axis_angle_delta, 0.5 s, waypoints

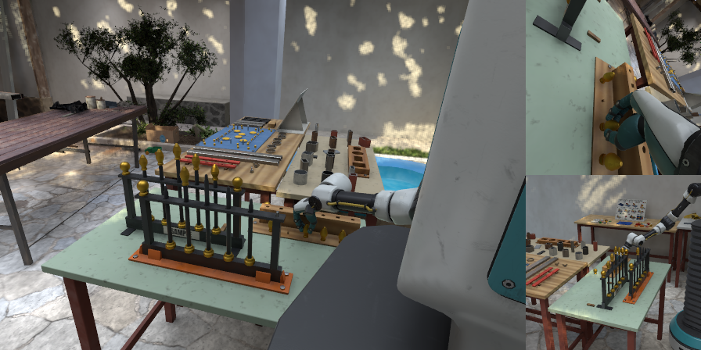R 418 -566 41, -4 -20 -98, 99 -17 -1, 15, tips 15 30 124, 24 58 126, 5 63 125, -10 40 61, -21 40 55. Base. Camera 57 250 585, 51 -77 -38, -82 -57 4

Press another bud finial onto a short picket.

position: 0.2 0.4 4.0; gripper: 0.0; thumb: 0.2 2.0 -0.7; index: -0.2 -1.3 -0.4; middle: 0.0 -1.0 -0.4; ring: 0.0 0.1 -0.4; little: 0.0 0.1 -0.3
base: 0.0 0.0 0.0
